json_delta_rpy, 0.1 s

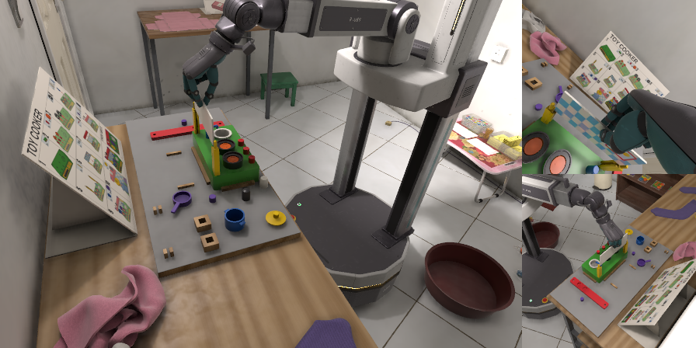R 695 -35 1061, -2 -3 -100, 98 -20 -1, 0, tips 16 40 122, 24 56 121, 7 55 123, -8 29 66, -17 31 58. Base. Camera 1080 712 1473, -49 -62 -61, -81 59 4

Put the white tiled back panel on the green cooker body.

{"arm": {"position": {"x": 0.0, "y": 0.0, "z": -2.0}}}
